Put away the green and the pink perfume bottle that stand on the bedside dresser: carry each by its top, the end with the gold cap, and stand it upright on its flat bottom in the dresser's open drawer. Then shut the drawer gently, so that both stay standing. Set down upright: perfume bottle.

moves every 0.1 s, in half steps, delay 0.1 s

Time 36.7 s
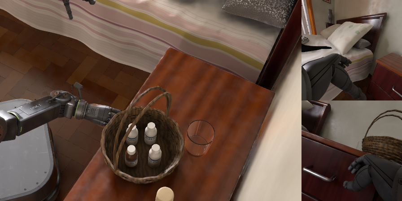C557 R486775413570570512567439458029t513518605i520561605m505557604r492534555l482533550e402718368 L450736497558565450429510430081t513510603i518411604m503411605r489410602l476412586e334710494

Rm499510503
R509504493m499511503
Rm499512503
Rm499513503
hold
R498502500502498502500m499514502
R479500509501494504500
R455494520501490504500t500495500i500504500m498519501
R431482533502488502500t500490500i500510500m498523499
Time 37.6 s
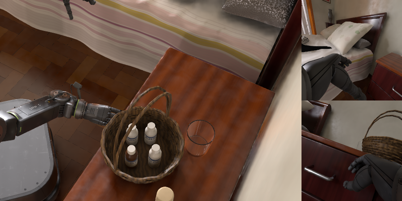C557 R483775415569571514569440460036t513517605i520562605m504570607r492534555l482533550e400718367 L451736497558565450429510430081t513510603i518411604m503411605r489410602l476412586e334710494

R418470539502486500500t500485500i500515500m500513498
R416458541502486500500t500487500i500512500m501503499
R425454534500488500500i500507500m502496500
R440454528500490500500
R459464519500492500500
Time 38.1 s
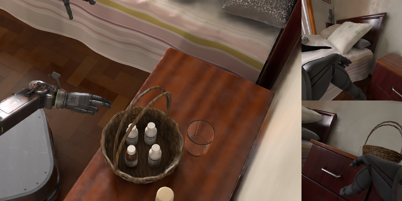C557 R467767423567571520573441466064t513501605i520577606m505578605r492534555l482533550e389718362 L450736497558565450429510430081t513510603i518411604m503411605r489410602l476412586e334710494

hold
R490492503
hold
hold
hold
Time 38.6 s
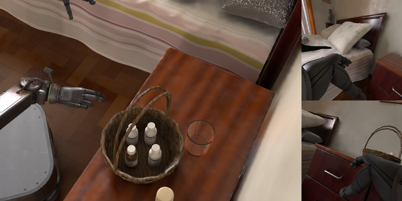C557 R464765424567571522574441467064t513501605i520577606m506578606r492534555l482533550e387718360 L450736497558565450429510430081t513510603i518411604m503411605r489410602l476412586e334710494

hold
hold
hold
hold
hold
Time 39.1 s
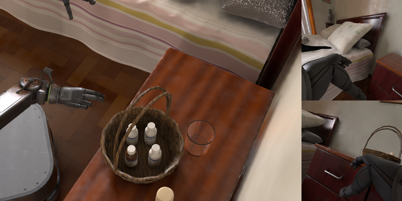C557 R464765424567571522574441467064t513501605i520577606m506578606r492534555l482533550e387718360 L450736497558565450429510430081t513510603i518411604m503411605r489410602l476412586e334710494

done
